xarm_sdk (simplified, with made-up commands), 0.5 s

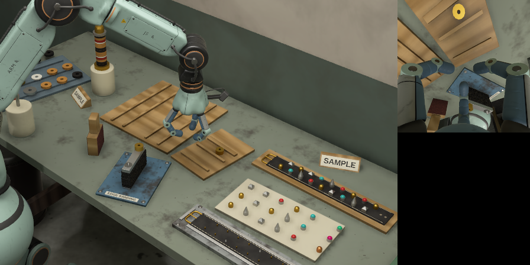R 377 -337 90, -1 1 -100, -93 -37 1, 36, tips 0 -26 132, 23 13 132, -22 13 132. Base. Camera -756 -1236 1133, 65 49 -58, 62 -78 2
arm.set_servo_cartesian([377.3, -337.1, 90.5, 179.6, 1.0, -68.4])
arm.set_gripper_position(214)
arm.move_thumb(0.0, -25.9, 132.3)
arm.move_index(22.7, 13.1, 132.5)
arm.move_middle(-22.0, 13.1, 132.1)
base.move(0.0, 0.0, 0.0)

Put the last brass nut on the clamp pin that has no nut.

arm.set_servo_cartesian([444.5, -378.5, 50.7, 180.1, 0.4, -48.2])
arm.set_gripper_position(215)
arm.move_thumb(0.0, -26.7, 132.1)
arm.move_index(23.3, 12.8, 131.8)
arm.move_middle(-22.1, 13.7, 132.3)
base.move(-0.1, 0.1, 0.0)
